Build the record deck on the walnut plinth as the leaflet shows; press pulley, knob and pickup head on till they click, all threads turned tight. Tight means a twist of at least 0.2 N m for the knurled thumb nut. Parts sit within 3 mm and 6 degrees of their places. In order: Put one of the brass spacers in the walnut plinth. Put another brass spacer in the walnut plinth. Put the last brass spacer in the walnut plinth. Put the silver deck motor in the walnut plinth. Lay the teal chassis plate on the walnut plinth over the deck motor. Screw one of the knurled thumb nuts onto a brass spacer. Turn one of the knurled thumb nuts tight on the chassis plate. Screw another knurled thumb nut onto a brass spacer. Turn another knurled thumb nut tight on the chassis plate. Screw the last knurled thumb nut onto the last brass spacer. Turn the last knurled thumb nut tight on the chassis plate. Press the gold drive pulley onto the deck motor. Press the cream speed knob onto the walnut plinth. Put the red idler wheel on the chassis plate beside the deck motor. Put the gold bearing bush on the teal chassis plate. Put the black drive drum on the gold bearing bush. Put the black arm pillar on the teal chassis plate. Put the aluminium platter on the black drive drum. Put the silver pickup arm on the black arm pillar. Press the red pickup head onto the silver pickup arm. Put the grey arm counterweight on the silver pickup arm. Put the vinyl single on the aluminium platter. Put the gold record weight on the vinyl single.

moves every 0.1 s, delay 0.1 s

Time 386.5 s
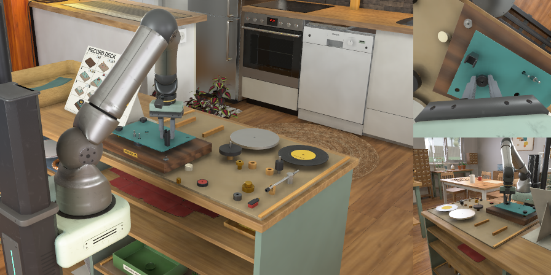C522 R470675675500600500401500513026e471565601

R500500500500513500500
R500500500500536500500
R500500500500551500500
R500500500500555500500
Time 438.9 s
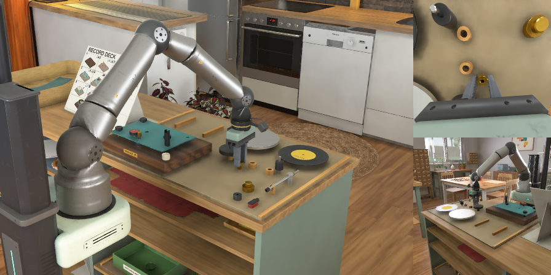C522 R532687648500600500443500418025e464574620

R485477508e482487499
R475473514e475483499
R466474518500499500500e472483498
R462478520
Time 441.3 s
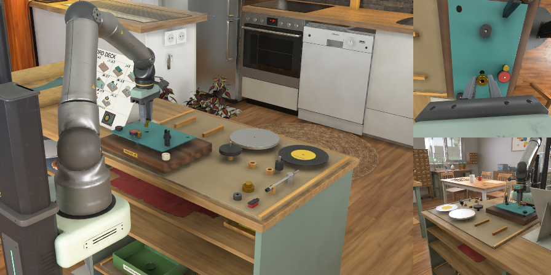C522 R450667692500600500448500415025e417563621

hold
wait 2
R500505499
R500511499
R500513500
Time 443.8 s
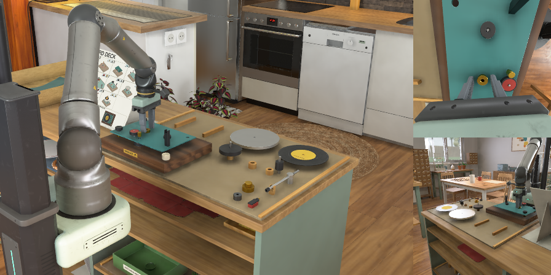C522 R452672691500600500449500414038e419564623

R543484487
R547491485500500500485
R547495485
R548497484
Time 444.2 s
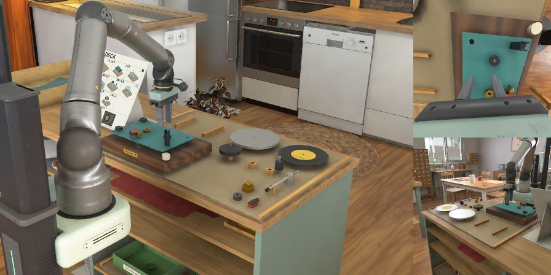C522 R472666685500600500449500414023e428562621

R549500484
R548501485
R547503485
R548505485
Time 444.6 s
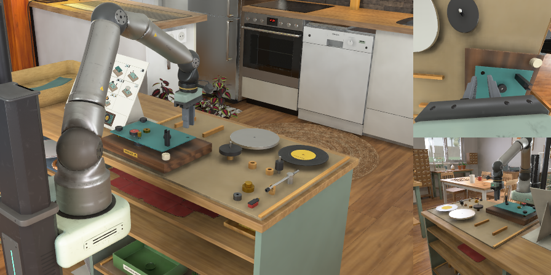C522 R493666678500600500449500414023e439565622

R548506485
R547507485
R542508486
R536509488
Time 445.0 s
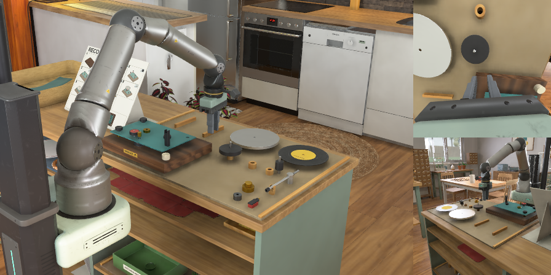C522 R515669672500600500449500414023e452570623

R526508492
R515507495
R506505498
R503502500
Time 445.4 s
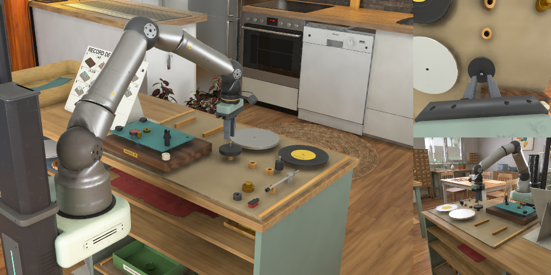C522 R524672669500600500449500414023e457574623

R501501500
hold
hold
hold
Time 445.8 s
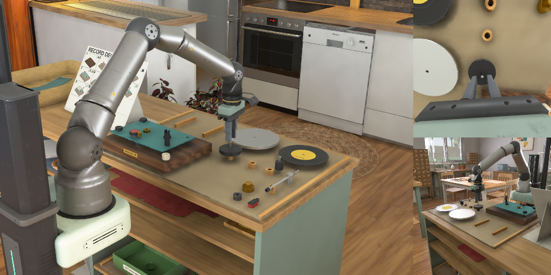C522 R525673669500600500449500414023e457574623

hold
R500508500
R500516500
R500518500
R500515499
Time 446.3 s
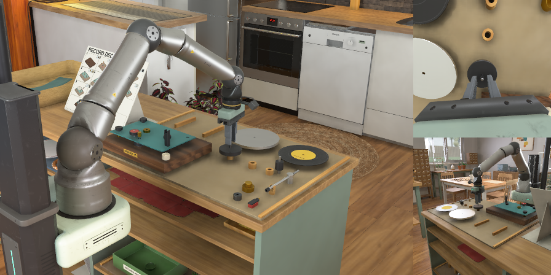C522 R525678669500600500449500414023e458576625

R500510499
R500505500
R500502500
hold
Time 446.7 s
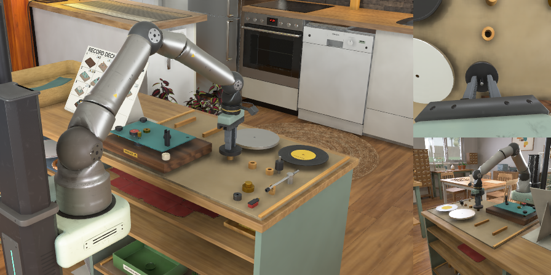C522 R525681668500600500449500414023e459577626

hold
R501500500500500500477
hold
R500500500
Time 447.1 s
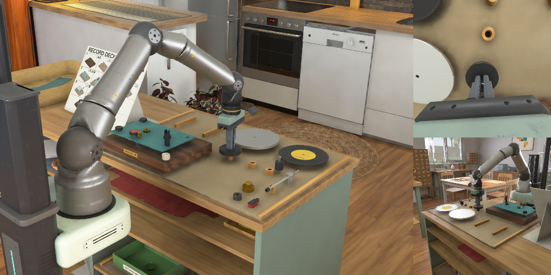C522 R525681668500600500449500414006e459577626

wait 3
R500492500
R500483500
R499476500
R497475501
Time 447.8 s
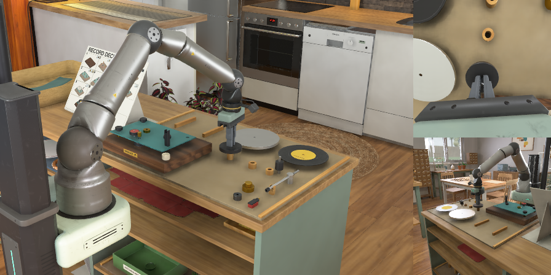C522 R525676668500600500449500414006e458574624

R486479505
R473485509
R461488513
R454489515e468487500
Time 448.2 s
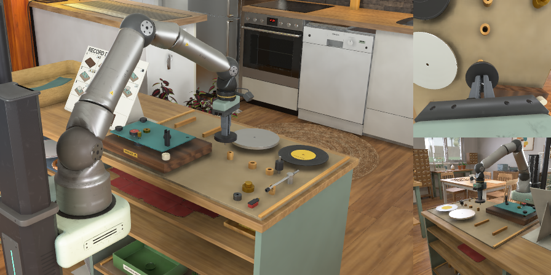C522 R519668670500600500449500414006e453570622

R451490516e468488499
R451491516
R452492515
R450493516
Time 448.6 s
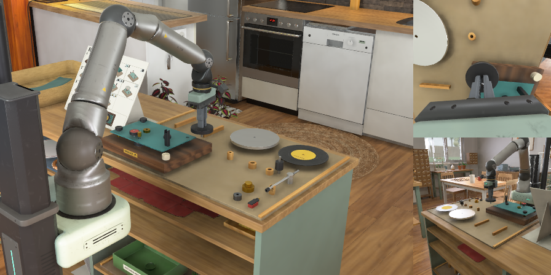C522 R495664678500600500449500414006e436563621

R450494516
R451494516
R451495516
R451496516
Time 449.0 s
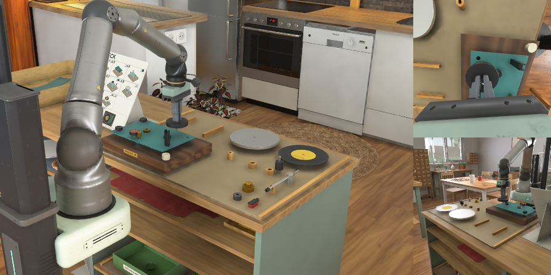C522 R475661684500600500449500414006e428561619

R455497515
R460499513
R471502509
R482503505
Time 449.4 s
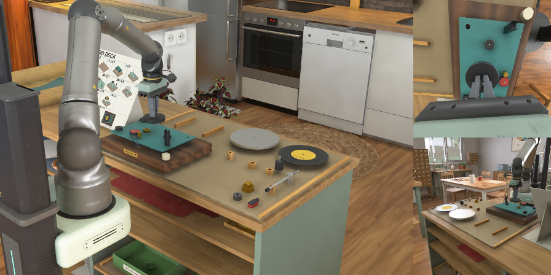C522 R453660691500600500449500414006e418561619

R492502503
R497502501
R499501500
R500500500
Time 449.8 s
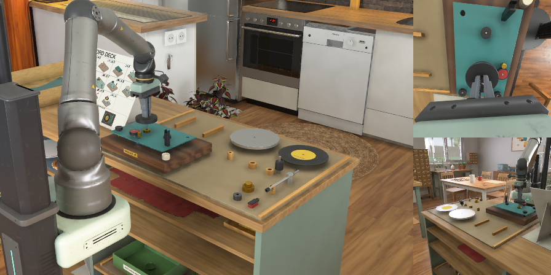C522 R450662692500600500449500414006e417561619

hold
hold
hold
R500504500
R500508500
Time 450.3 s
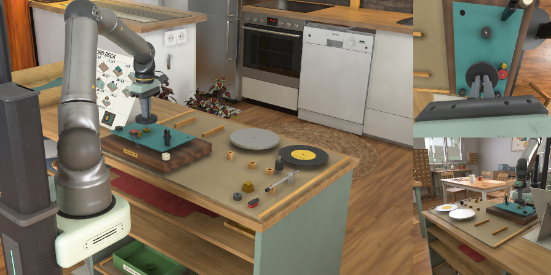C522 R450662692500600500449500414006e417561619

R500510500
R500510500
R500511500
R500512500
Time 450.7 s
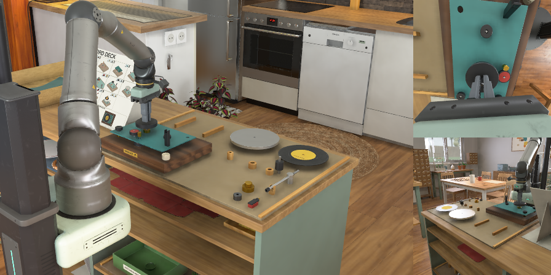C522 R450667692500600500449500414006e417563621

R500508500
R500504500
hold
hold
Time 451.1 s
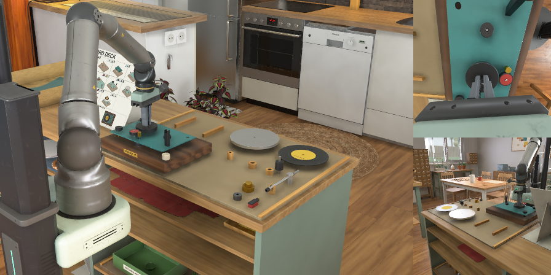C522 R450670692500600500449500414006e417564622

R500500500500501500513
hold
hold
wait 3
R506497497
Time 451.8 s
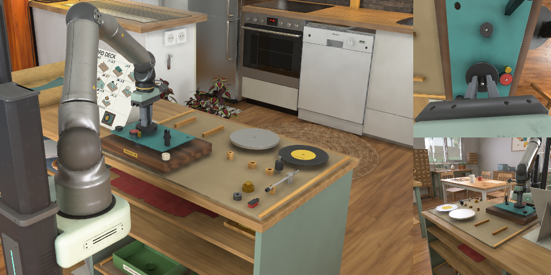C522 R450670692500600500448500415019e417564622

R514493493
R527491488500499500500
R538490483
R544490480
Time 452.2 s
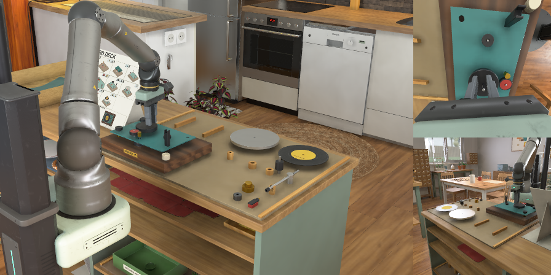C522 R456667689500600500449500414019e420562621

R545492479500499500500
R546493479
R546494480499499500525e518500498
R546494480500498500500e519501499
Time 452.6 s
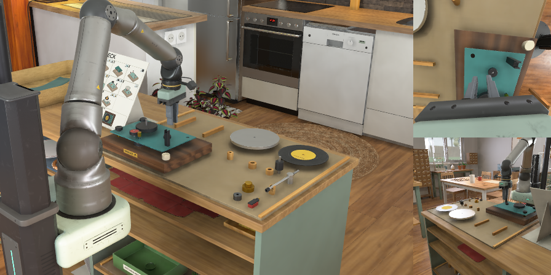C522 R479663679500600500450500413019e431560617

R546496479
R547496479500499500500
R546497480499498500500
R545497479
